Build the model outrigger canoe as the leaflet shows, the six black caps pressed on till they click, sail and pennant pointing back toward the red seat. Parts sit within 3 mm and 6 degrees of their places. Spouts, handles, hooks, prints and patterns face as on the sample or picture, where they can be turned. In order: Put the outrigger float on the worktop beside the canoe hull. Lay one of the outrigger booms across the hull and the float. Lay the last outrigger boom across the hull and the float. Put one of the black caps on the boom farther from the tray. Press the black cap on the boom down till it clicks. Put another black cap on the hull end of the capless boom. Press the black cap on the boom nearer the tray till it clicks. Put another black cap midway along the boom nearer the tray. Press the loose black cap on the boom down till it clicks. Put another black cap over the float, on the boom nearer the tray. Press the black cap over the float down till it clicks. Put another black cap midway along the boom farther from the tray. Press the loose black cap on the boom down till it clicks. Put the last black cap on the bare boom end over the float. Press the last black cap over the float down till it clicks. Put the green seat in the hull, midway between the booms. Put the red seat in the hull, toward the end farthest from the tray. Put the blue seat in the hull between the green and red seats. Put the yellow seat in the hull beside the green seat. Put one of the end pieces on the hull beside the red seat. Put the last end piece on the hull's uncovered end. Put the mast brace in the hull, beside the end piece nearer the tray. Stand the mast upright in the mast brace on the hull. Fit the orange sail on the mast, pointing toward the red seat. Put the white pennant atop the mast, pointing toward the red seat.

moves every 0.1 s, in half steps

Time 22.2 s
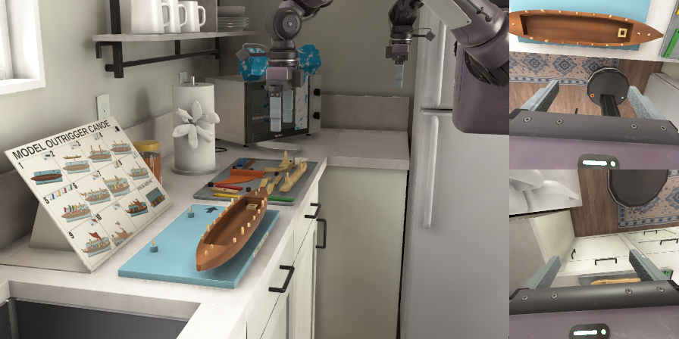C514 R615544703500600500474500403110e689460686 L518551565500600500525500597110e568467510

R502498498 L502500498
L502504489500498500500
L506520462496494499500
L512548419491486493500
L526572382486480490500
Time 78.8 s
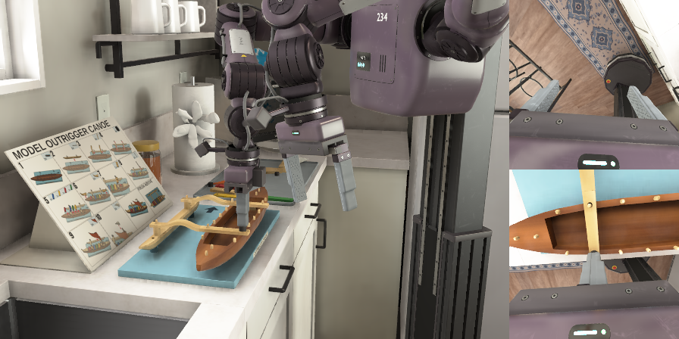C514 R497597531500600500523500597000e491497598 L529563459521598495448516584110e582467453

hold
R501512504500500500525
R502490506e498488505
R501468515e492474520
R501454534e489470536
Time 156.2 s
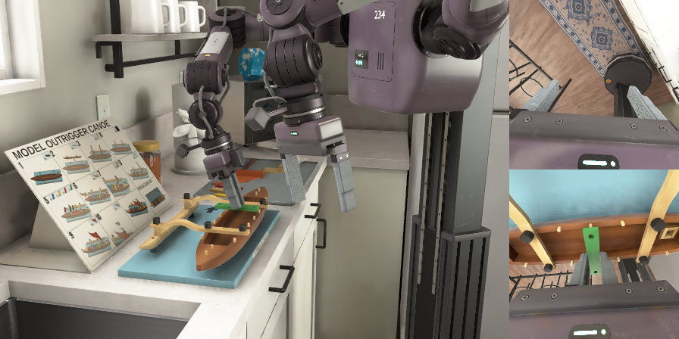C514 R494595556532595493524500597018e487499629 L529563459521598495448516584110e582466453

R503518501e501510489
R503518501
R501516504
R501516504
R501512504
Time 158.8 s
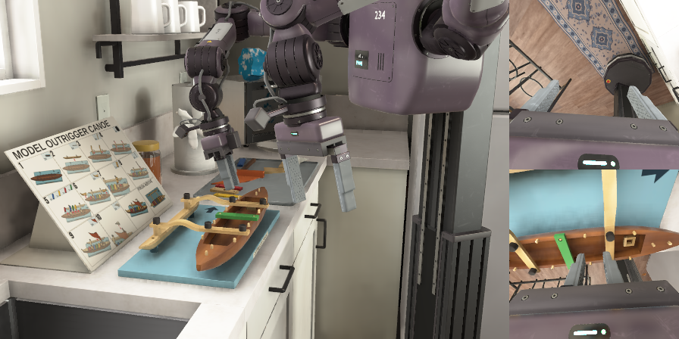C514 R490589576526596493527500596028e490494648 L529563459521598495448516584110e582466453

R496524628501506510500
R495524627504508511500
R495522627506508511500
R495522627505506509500
R495522627503506509500
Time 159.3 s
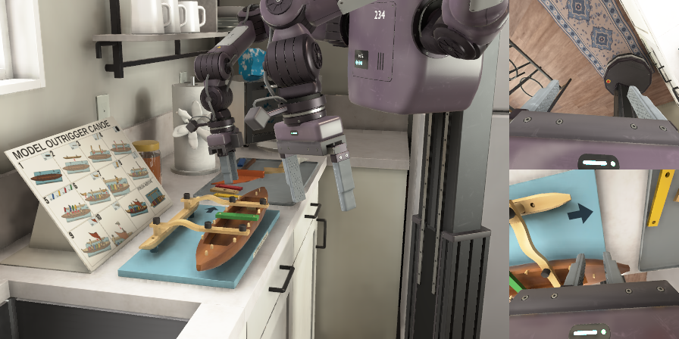C514 R488595611516599494533500594028e506496675 L529563459521598495448516584110e582466453

R496522628504506511500
R495522627506506511500
R494522625506508511500
R494520616505508509500
R496518605505506509500
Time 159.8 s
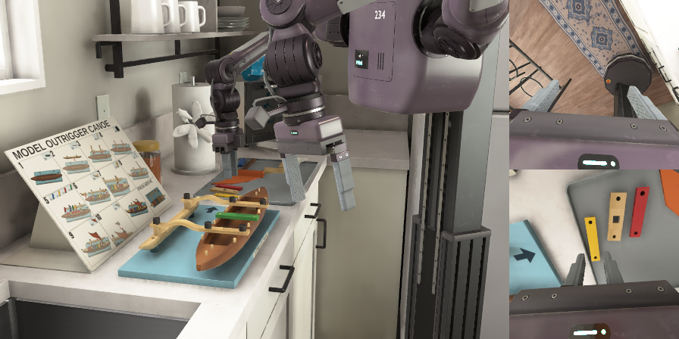C514 R486602646506600497539500592028e530499692 L529562459521598495448516584110e582466453

R497518590503504509500
R497518577503504508500
R499520559504504505500
R499522540
R499522522
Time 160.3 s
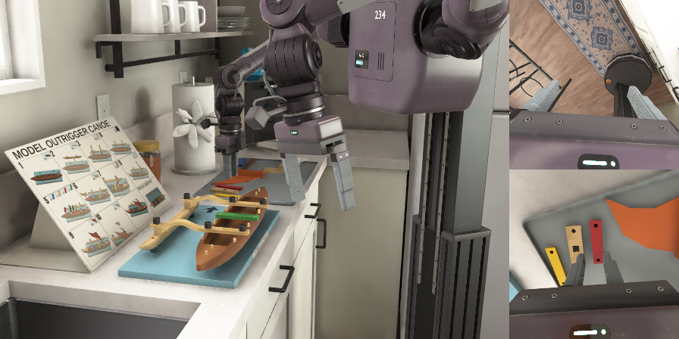C514 R485608666501600500542500591028e539499696 L529562459521598495448516584110e582466453

R501518508501500502500
R503510501
hold
hold
hold
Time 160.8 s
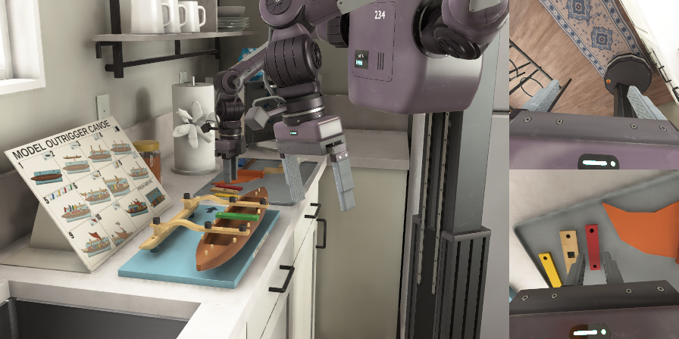C514 R484611667500600500542500591028e539499696 L529563459521598495448516584110e582466453

hold
R502498495
R502498493
hold
hold
hold
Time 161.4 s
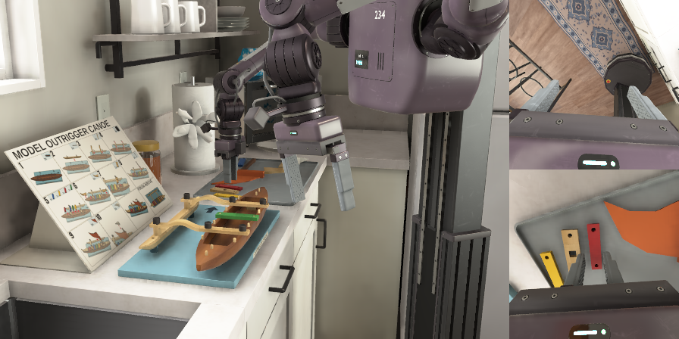C514 R484611666500600500542500591028e538499696 L529563459522598495448516584110e582466453

R504510501
R507524502
R505526502
R503520501
R502510499
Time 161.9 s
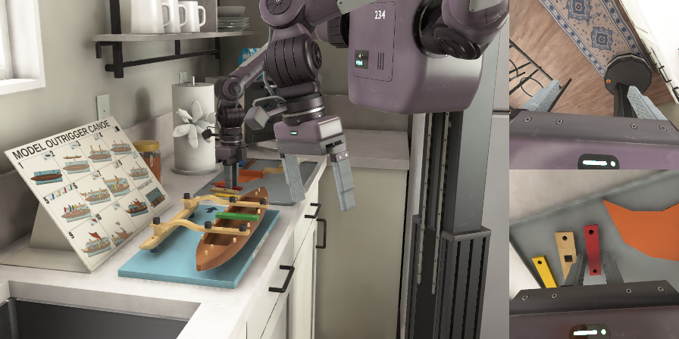C514 R485616666500600500542500591028e536499695 L529563459521598495448516584110e582466453

hold
hold
R504498501500500500472
hold
R502498499
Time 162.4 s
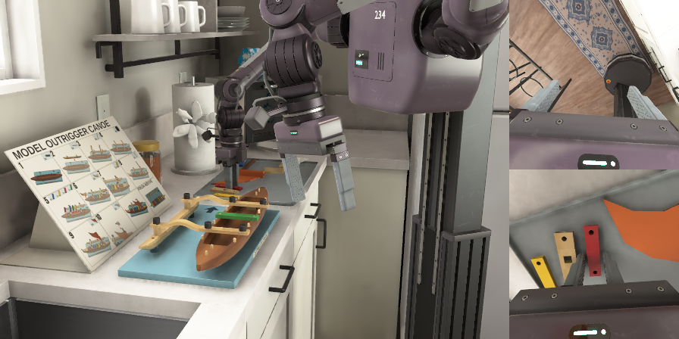C514 R485616666500600500542500591028e535499695 L529562459521598495448516584110e582466453

hold
hold
hold
hold
hold
R502476499
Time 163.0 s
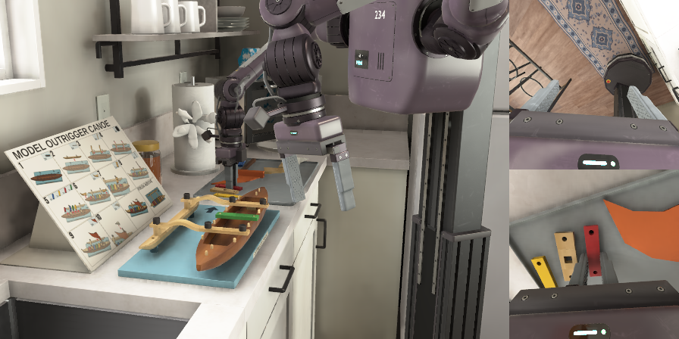C514 R485616666500600500542500591018e535499695 L529563459521598495448516584110e582466453

R502450495
R503422478
R505406458
R504418425500498500500
R503444393500496500500
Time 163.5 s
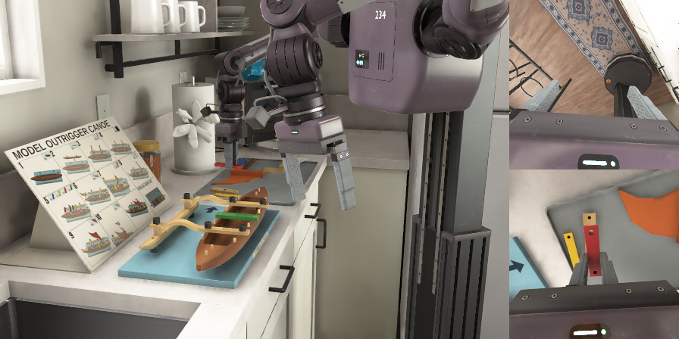C514 R485596654499600500542501591018e541498697 L529562459521598495448516584110e582466453

R501472375501494497500
R502488370501494497500
R504494370500494500500e396494445
R506496369498494501500e396492432
R506494371498494501500e397492417
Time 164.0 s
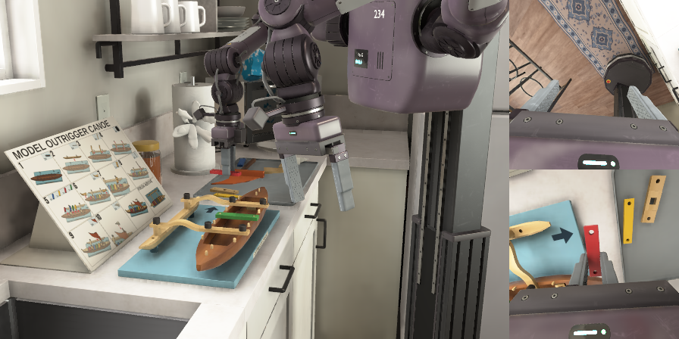C514 R485593618500600500536500593018e515497683 L529563459522598495448516584110e582466453

R507494373e403494404
R504494372500496500500
R504494370500494500500
R504496370498494501500
R504496372498494501500e449494376
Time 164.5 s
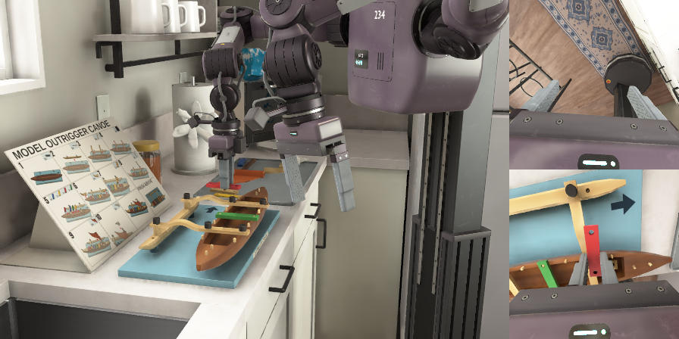C514 R486592582500600500532500595018e493497654 L529563459522598495448516584110e582466453

R504494372498494501500e461482368 Le492498503
R504494372498494501500e475486367
R506494371500494500500e487486369
R505492373e500486371
R504494382498496501500e512494382
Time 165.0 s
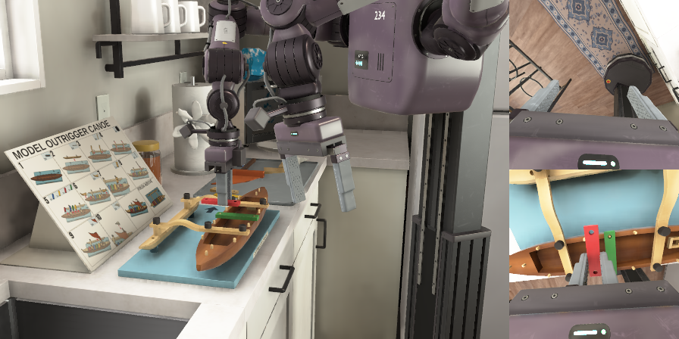C514 R487591546500600501527499596018e487493617 L529563459521598495448516584110e582466453

R503496393498494501500
R502496408
R503500423498496501500
R503508440
R502514457
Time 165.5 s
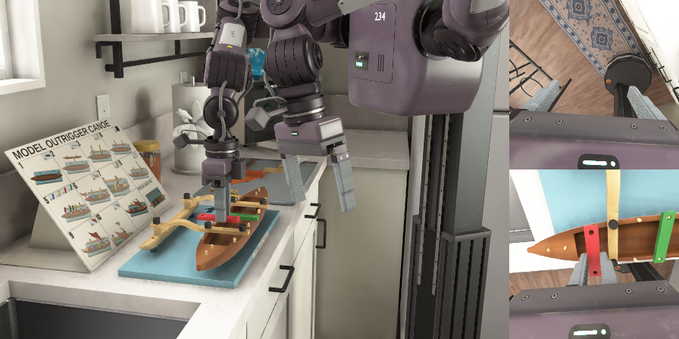C514 R487592523500600500524500597018e493495594 L529563459521598495448516584110e582466453

R502518476
R502518493500498500500
R501510502
R501502504
hold
hold
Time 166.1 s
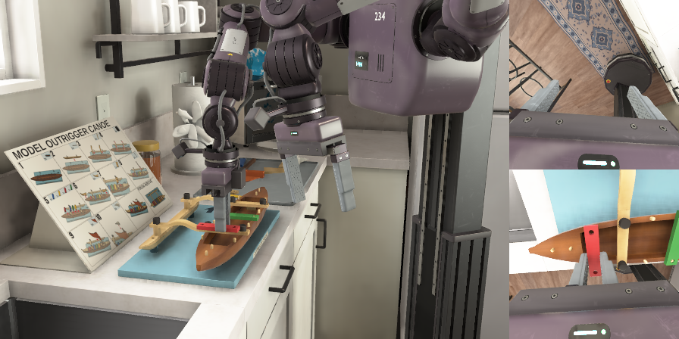C514 R487595521501600500523500597018e495498589 L529563459521598495448516584110e582466453

hold
hold
R502498506
R501498508
hold
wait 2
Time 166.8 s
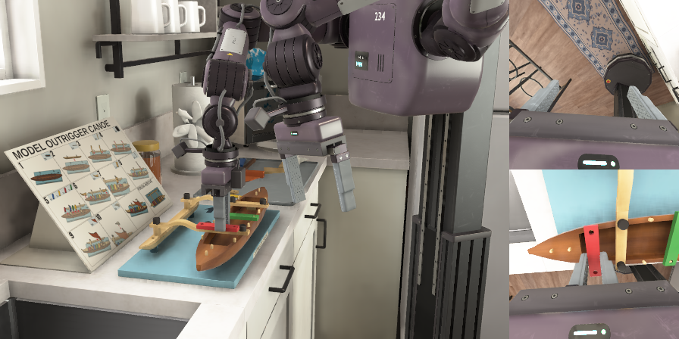C514 R487595522500600500523500597018e495498590 L529563459521598495448516584110e582466453

R504508505
R504518505499500503500
R502520506
R501518504
R501516504
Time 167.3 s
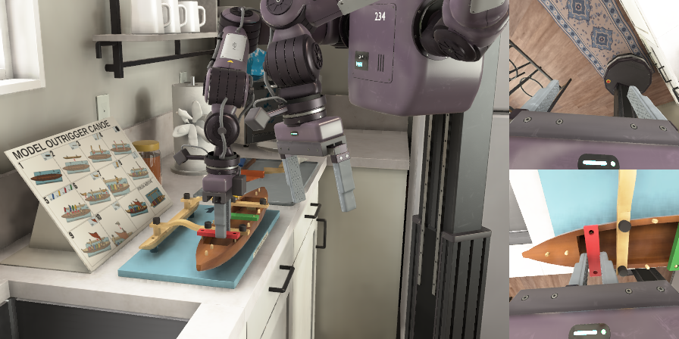C514 R487599522499600500523500597018e495500590 L529563459521598495448516584110e582466453

R503514503
R503508503
hold
hold
R501502504500500500510
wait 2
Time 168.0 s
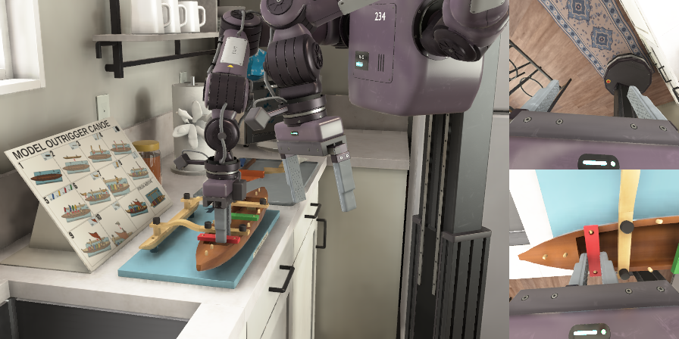C514 R487601522500600500523500597018e495501589 L529563459521598495448516584110e582466453

hold
hold
hold
hold
hold
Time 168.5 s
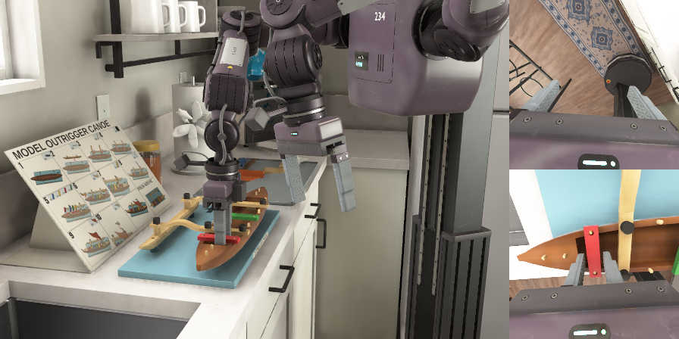C514 R487602522500600500523500597028e495501589 L529563459521598495448516584110e582466453

R502482506
R502466512500502500497
R504458537500506500500
R506460568500510500500
R507470599501516502500e469474587
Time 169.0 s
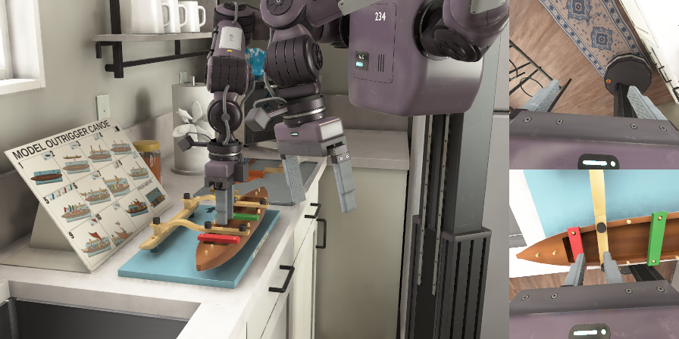C514 R488593532499600500529501596026e491497599 L529563458521598495448516584110e582466453

R508480622501520502500
R510490632501520502500
R512496631503520501500
R513500629503520501500
R511502630503520501500e511492611
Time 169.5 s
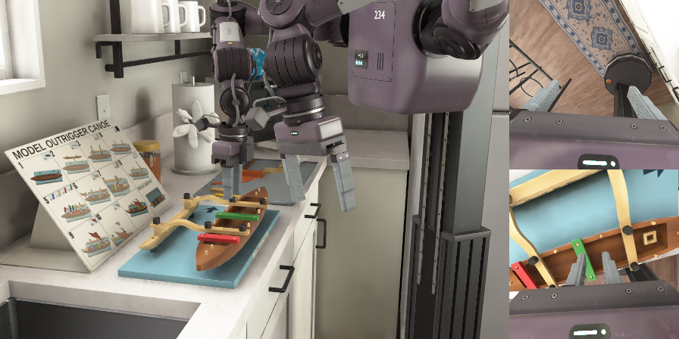C514 R490591567497600501547501588025e487494631 L529563459521598495448516584110e582466453

R512504631503520503500
R512504631503520503500
R511506631503520501500
R511506631503520501500
R512508633503520501500
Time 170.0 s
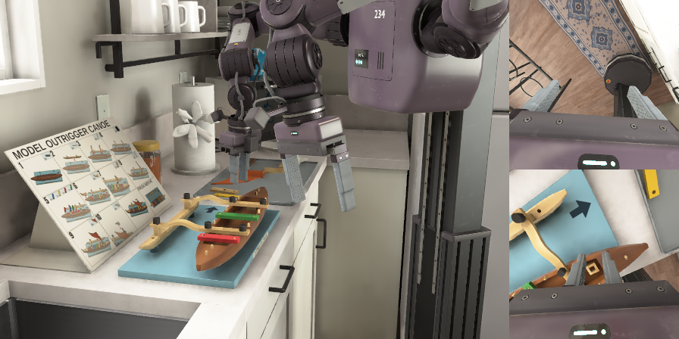C514 R493593600495600504562500579025e498494665 L529563459521598495448516584110e582466453

R513506629503522503500
R513508629503522503500
R513508629503522501500
R511508630503522501500
R511510630503522503500
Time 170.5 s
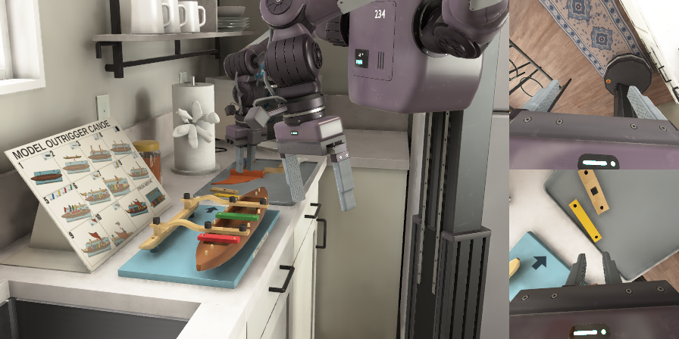C514 R496595639494600507578500563025e529498692 L529563459521598495448516584110e582466453

R509510630506524504500
R507510631505524502500e606512525
R503508630505524502500e592510515
R500508629508526504500e570504507
R498510630508528504500e552500503
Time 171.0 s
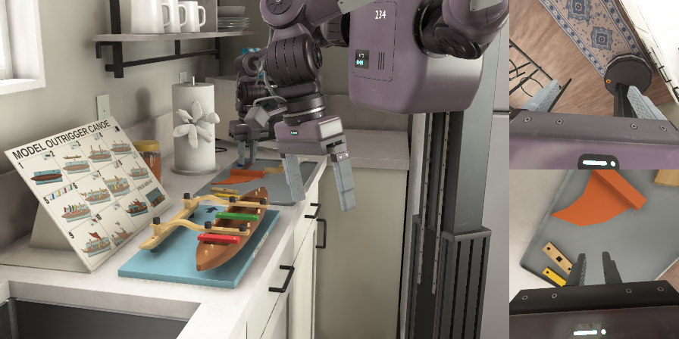C514 R496598675494599513591500542025e558500699 L529563459521598495448516584110e582466453

R496510630508528504500e536500500
R492508630510528503500e517500500
R489510629511530502500e501502502
R489510627511530502500e485500501
R487510623511528502500e475502500
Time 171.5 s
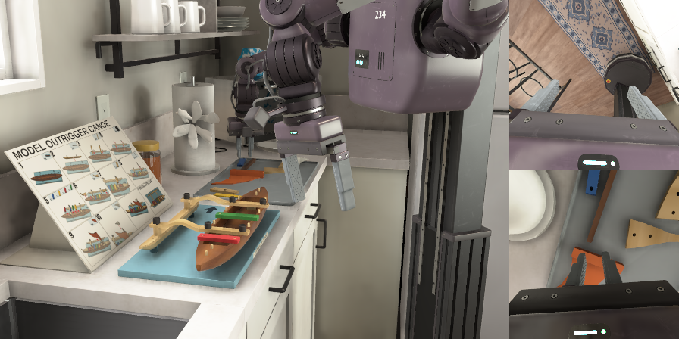C514 R493602712497597523599500516025e563501699 L529562459521598495448516584110e581466453

R489510614511526502500
R489512603510526503500
R490512588509522501500
R494514574508518499500
R494516557506514500500
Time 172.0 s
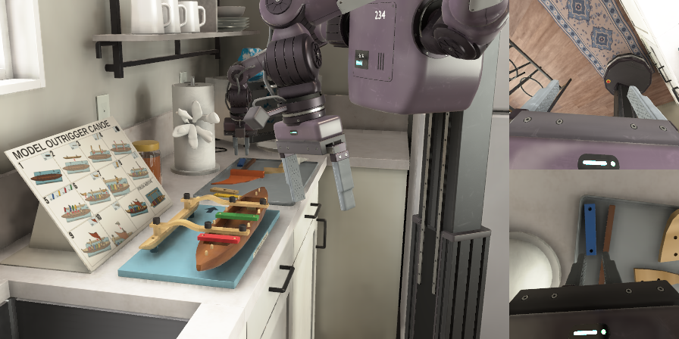C514 R491606737502595531600499495025e551500699 L529562459521598495448516584110e582466453

R495518542504510501500
R498518524503506501500
R501516508
hold
R504500499
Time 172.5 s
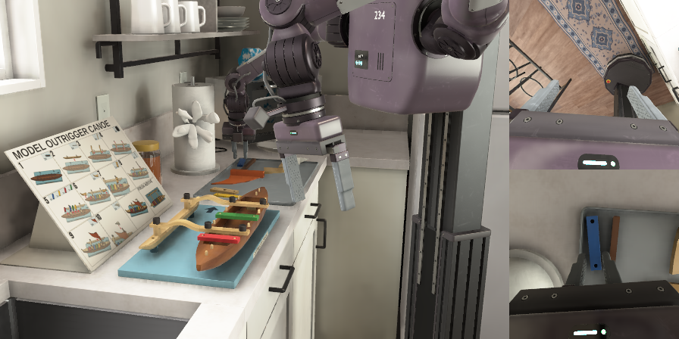C514 R490610742503595532600500491025e544500697 L529562459521598495448516584110e582466453

hold
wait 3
R503498497
R504496492
hold
hold
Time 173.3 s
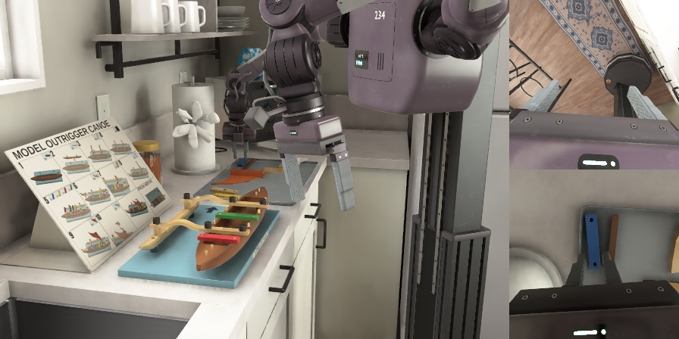C514 R490610741503595532600500491025e544500698 L529563459522598495448516584110e582466453

R502498499
hold
R503500501
R502508506
R503516509502502499500
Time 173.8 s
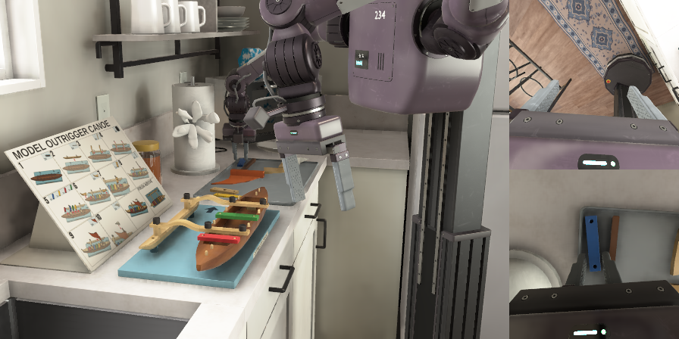C514 R490612742503595532600500490025e543500697 L529562459521598495448516584110e582466453

R503516508
R502512506e477494493
R503510503e478494493
R505508502
R503504501
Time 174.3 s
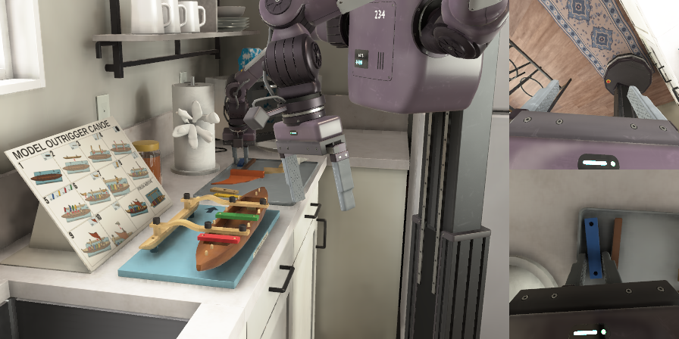C514 R490616744504594533599500490025e538500696 L529563459522598495448516584110e582466453

hold
hold
R501496497501500502475
hold
R504498499
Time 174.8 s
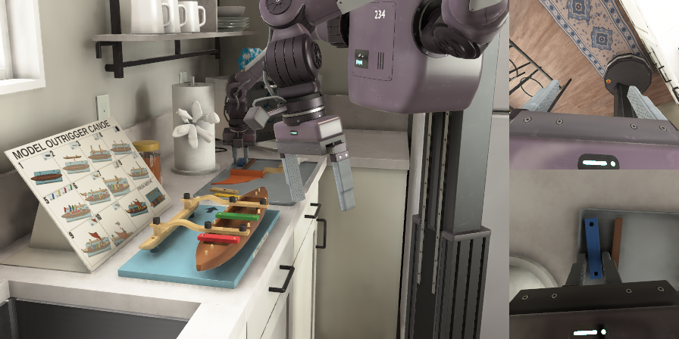C514 R490616744503594533599500490025e538500696 L529563459521598495448516584110e582466453

R504498499
hold
hold
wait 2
R503484497500498500500
R505468490
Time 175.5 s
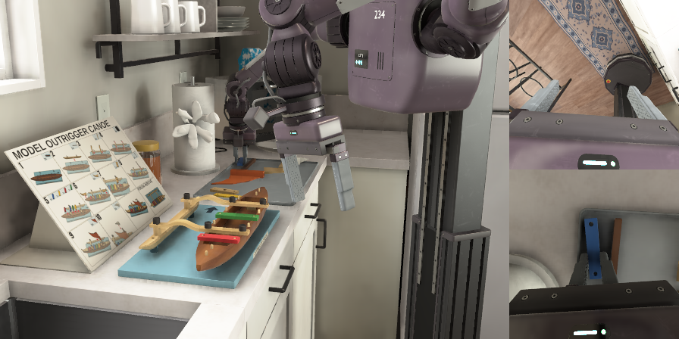C514 R490615744503594533600500491018e539499696 L529563459522598495448516584110e582466453

R512462466497492499500e544484512 Le496500501
R519462438496482499500
R526464411496474501500
R529470386496468501500
R530478378496466499500e558486503
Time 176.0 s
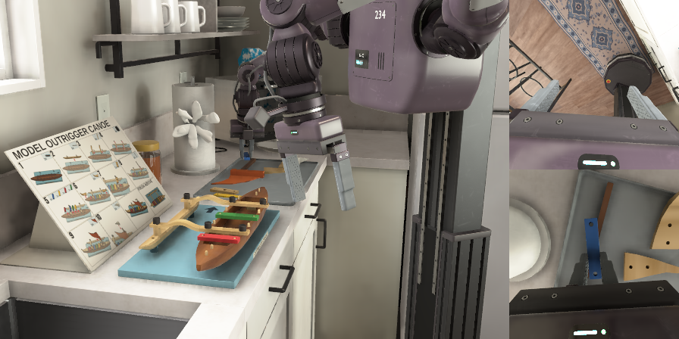C514 R496604721496595530599500513018e557494699 L529562459521598495448516584110e582466453

R529484376495464498500e544488500
R527486374493466498500e532492500
R524488373493468498500e519498500
R519488371495468498500e499496498
R515486372495470498500e479500501
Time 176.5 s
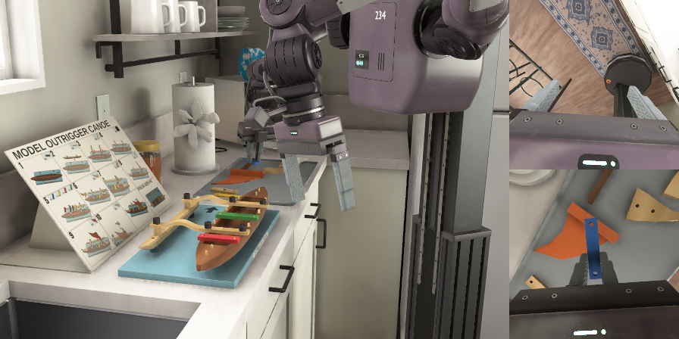C514 R502601686489597523590500544018e565492699 L529563459521598495448516584110e581466453

R511486371495472498500e463510502
R504486372495474498500e441512499
R500488371495474498500e418518496
R496488372495476498500
R494488373497478497500
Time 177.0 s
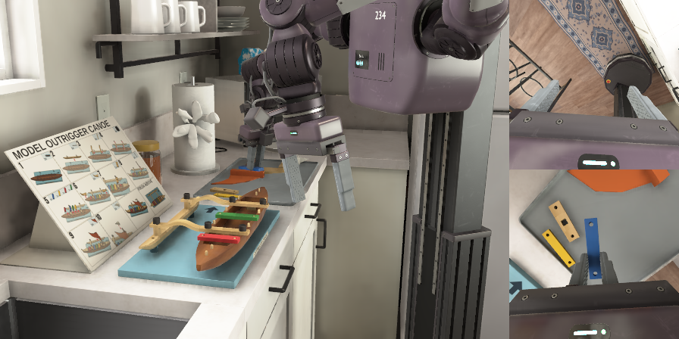C514 R501597651486598516577500564018e548496698 L529563459521598495448516584110e581466453

R492486374497478497500
R492486372497478497500
R492488374499478498500e356516421
R492488374500478500500e361504398
R492486372500478500500e370484376
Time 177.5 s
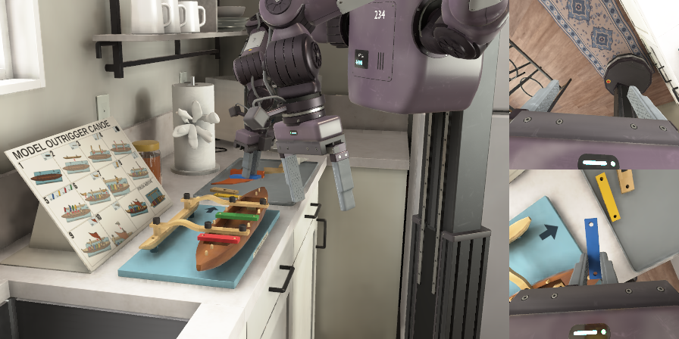C514 R498594616485598512561500579018e510501679 L529562459521598495448516584110e582466453

R494486371501480502500e384460354 Le494500502
R492486374501478504500e405440336
R494486373501478504500e434434334
R494486373502478506500e461448338
R495486375503478508500e483456347
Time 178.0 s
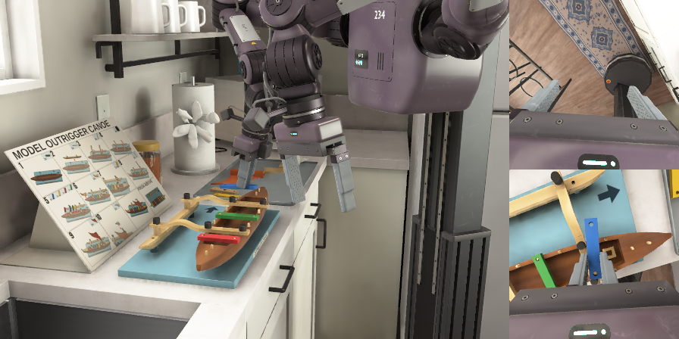C514 R496591581479597511544500590018e488487636 L529563459521598495448516584110e582466453

R496486379503478508500e499468363
R495490387503480508500e509488380
R496496398500482506500e515502402
R495500413500484506500
R496504427500486506500
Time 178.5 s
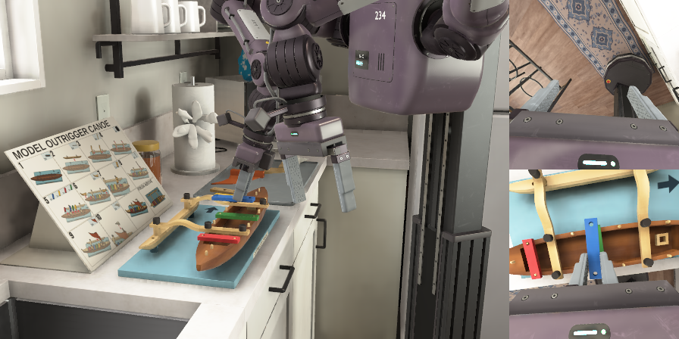C514 R494589554471595509530500595018e491483604 L529563458521598495448516584110e582466453

R498512444499490504500
R499518460499492504500
R499520479
R500518494500498500500
R501510502
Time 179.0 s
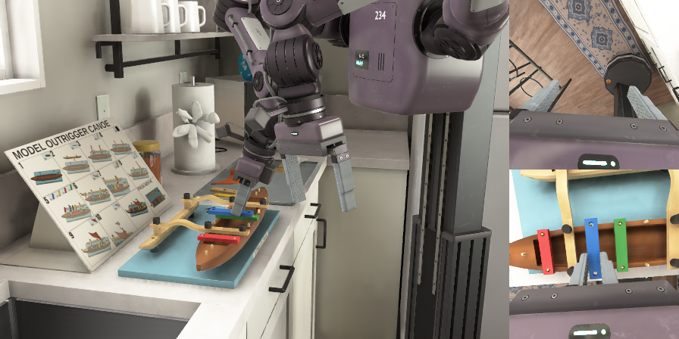C514 R493594543469595508524500597018e493487595 L529563459521598495448516584110e582466453

hold
hold
hold
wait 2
R501500504
R500500506
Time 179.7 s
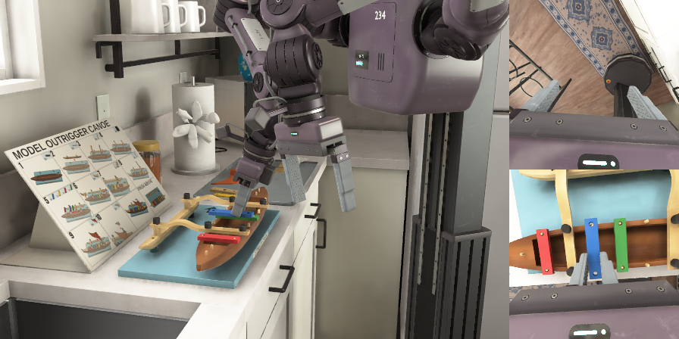C514 R493595544469595508524500597018e493488595 L529563459521598495448516584110e582466453

hold
hold
hold
R503508503
R504516505
R501518504
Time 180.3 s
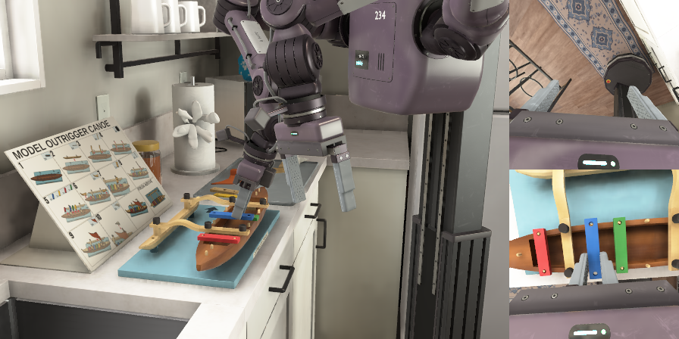C514 R494596544469595508524500597018e493489595 L529563459521598495448516584110e582466453

R501516504
R501516504
R501516504
hold
R503502501
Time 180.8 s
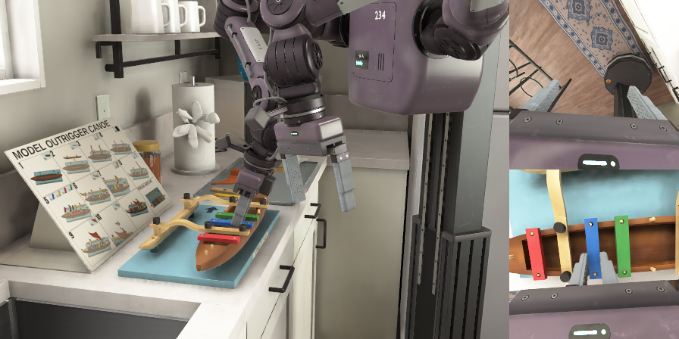C514 R493600544468595508524500597018e493492594 L529563459521598495448516584110e582466453

hold
hold
R501504504
R501506504
hold
hold
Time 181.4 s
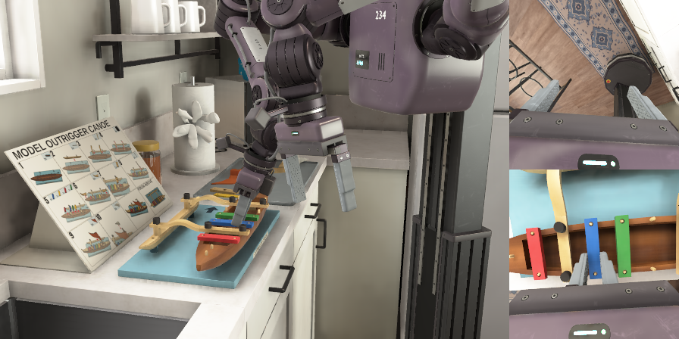C514 R493600544468595507524500597018e493492594 L529563459521598495448516584110e582466453

R501494504
R501480504
R501468502
R503468503
R504480505
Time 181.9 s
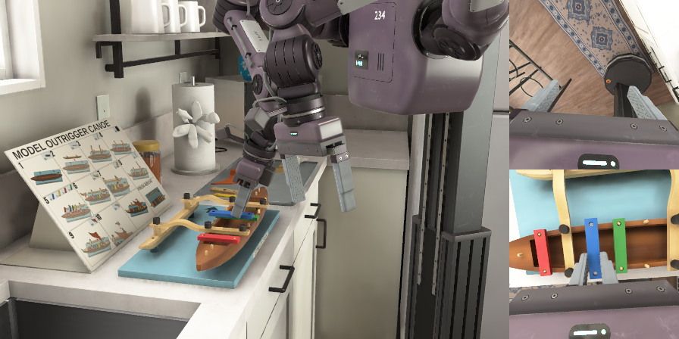C514 R493595544469595508524500597018e493489596 L529563459521598495448516584110e582466453

hold
hold
hold
hold
R501508502499500496500
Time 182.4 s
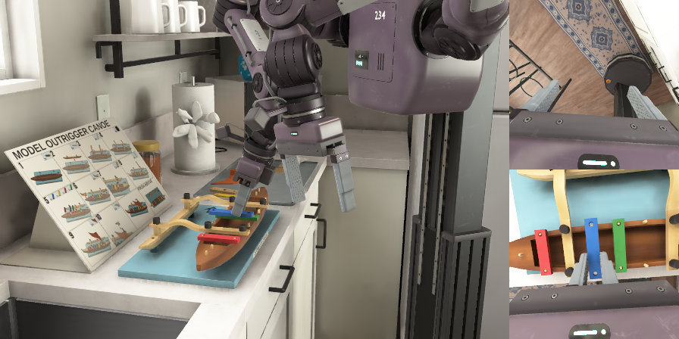C514 R493595544469595508524500597018e493488596 L529563459521598495448516584110e582466453

R500516500498500494500
R499518503
R501516502497500499500e502506493
R503516501e502508493
R501514504
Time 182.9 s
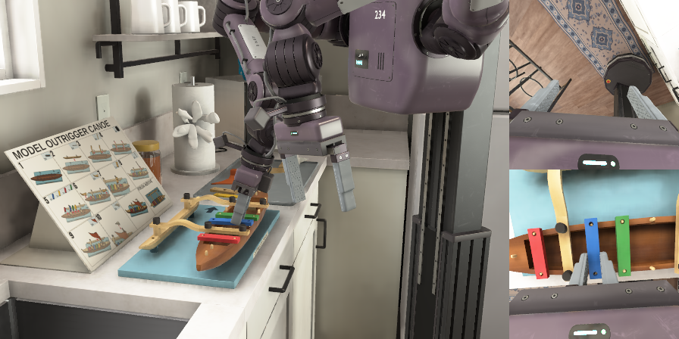C514 R493600544471596506524500597018e492490596 L529563459521598495448516584110e582466453

R501510504
hold
hold
R501506502
R501508502
